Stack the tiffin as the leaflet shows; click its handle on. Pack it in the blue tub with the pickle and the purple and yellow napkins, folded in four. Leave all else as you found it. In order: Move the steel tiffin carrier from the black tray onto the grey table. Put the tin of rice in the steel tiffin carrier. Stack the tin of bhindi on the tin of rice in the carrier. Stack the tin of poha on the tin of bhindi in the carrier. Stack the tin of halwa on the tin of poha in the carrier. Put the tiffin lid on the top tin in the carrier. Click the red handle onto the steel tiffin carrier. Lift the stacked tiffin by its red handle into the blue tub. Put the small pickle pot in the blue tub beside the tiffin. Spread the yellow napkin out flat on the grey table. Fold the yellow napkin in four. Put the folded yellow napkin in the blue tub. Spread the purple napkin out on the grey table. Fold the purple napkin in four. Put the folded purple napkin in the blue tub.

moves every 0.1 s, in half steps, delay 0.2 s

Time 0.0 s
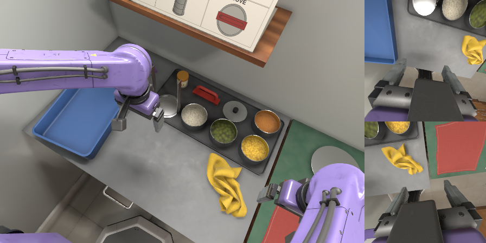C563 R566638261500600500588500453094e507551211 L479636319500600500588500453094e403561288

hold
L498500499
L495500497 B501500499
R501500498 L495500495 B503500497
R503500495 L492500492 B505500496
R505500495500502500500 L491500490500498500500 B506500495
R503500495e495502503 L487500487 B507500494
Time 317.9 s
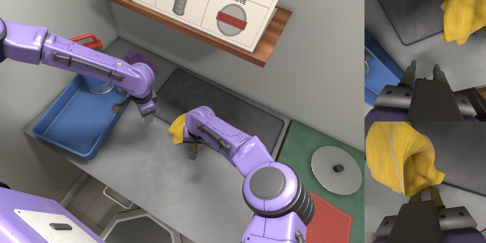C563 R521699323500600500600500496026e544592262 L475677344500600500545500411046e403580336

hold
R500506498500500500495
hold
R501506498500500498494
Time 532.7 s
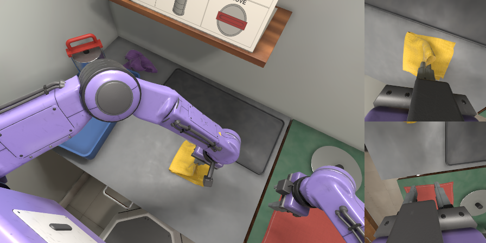C563 R576664270493600504548500588046e587581189 L523687304478597510588525459003e473578304

L524528488500500498500e499556496
L522528489499500496500e499548494
L520526489499500494500e499540494
L517520492e497528495
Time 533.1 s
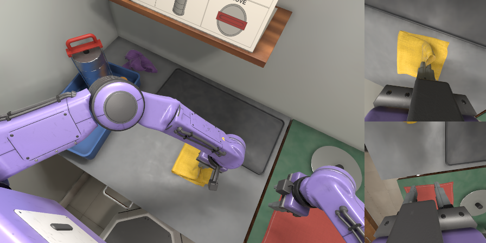C563 R577664270493600504548500588046e587581189 L527692302477597510588525459003e473588303

L511514495499500496500e496522499
hold
hold
hold
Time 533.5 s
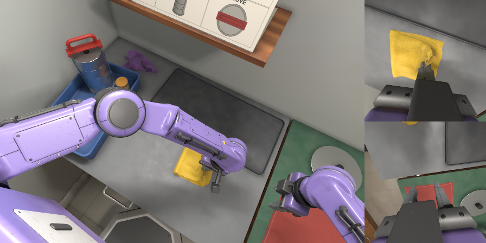C563 R577664270493600504548500588046e587581189 L530696301480598509588522459003e473594302

hold
L501500498498500499526
L505500497497500497500e494508508
L509500494497500495500e490510511
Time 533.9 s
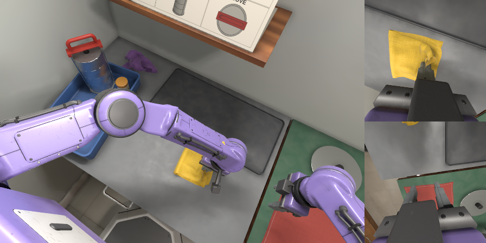C563 R576664270493600504548500588046e587581189 L531696301481598509589522459003e473594303

L511500493496500493500e492508510
L513500493496500491500e492502510
L516498490495502489500e494500510
L521500487495502487500
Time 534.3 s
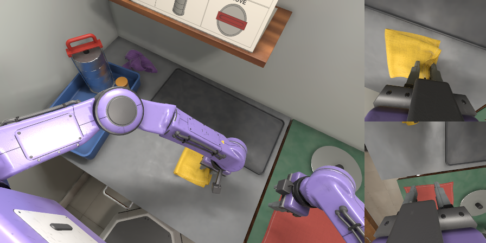C563 R576664270493600504548500588046e587581189 L532696300484598507589518458029e471596304

L527500485495500487500
L529500483495500487500
L529496483495500489516
L523484486496500493500
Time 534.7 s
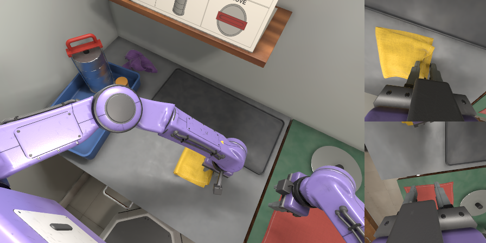C563 R576664270493600504548500588046e587581189 L535696298490599505590511457029e471596305

L516474490
L505466497
L495466503500500502500
L482468510
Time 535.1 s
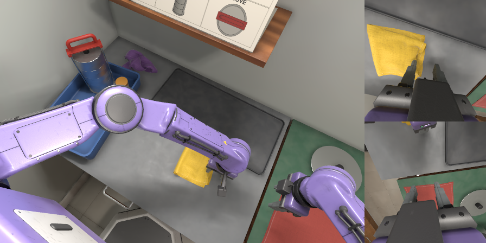C563 R577664270493600504548500588046e587581189 L539693296494600503590506457045e471595304

L473474517501500504500
L473480517
L477486514e487486522
L485492508500500502500
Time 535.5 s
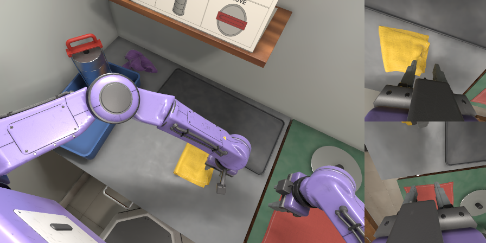C563 R577664270493600504548500588046e587581189 L537688297493600503590507457045e470590307

hold
hold
hold
L500504498500500500506
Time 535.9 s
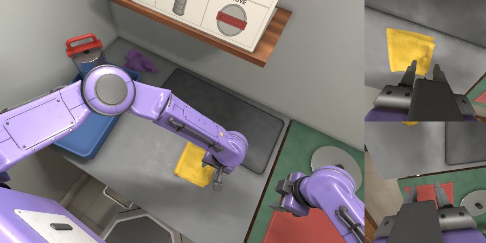C563 R576664270493600504548500588046e587581189 L534687299492600503590508457045e468588310

L500508498
L498516499500498500500
L496522501
L494530501
L494536499500498500500
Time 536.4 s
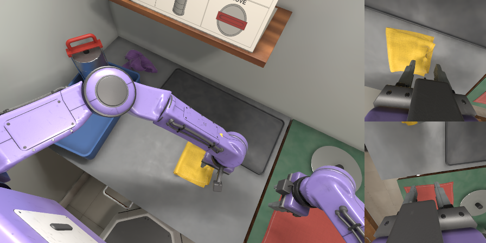C563 R576664270493600504548500588046e587581189 L534688299492600503590508457051e469588309

L496536499
L496532499
L496524499500498500500
L498516499
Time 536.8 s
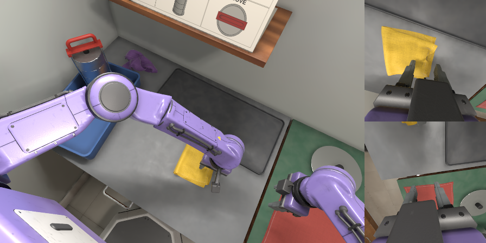C563 R576664270493600504548500588046e587581189 L533694299492600503591508459051e469592308

hold
L500504500
hold
hold
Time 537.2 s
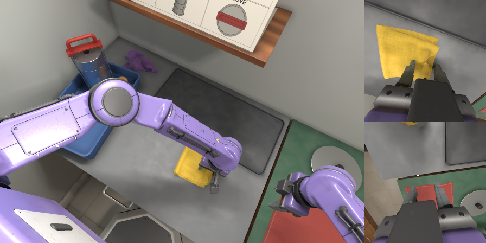C563 R577664270493600504548500588046e587581189 L533697298492600503591509459051e469594307

L498502500
L498504500
hold
L500504500
L500504500
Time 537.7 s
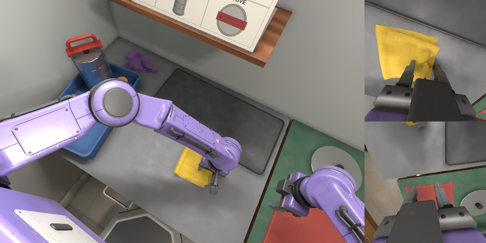C563 R577664270493600504548500588046e587581189 L533697299492600503591508459051e469594307

L500506500
hold
hold
L498500500502500500494
